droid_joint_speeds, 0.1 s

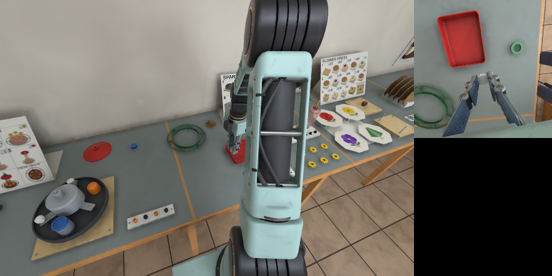R joints 20 31 -1 108 1 40 -121, 470 -166 128, 0 0 -100, -99 -17 0, 23. Torso joints 439. Base. Camera -3 110 727, 67 -22 -71, -31 -95 0

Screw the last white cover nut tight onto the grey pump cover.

[-0.44, -0.24, -0.01, 0.37, 0.11, -0.16, -0.01, 1.00, 0.001, 0.000, 0.000, 0.00]
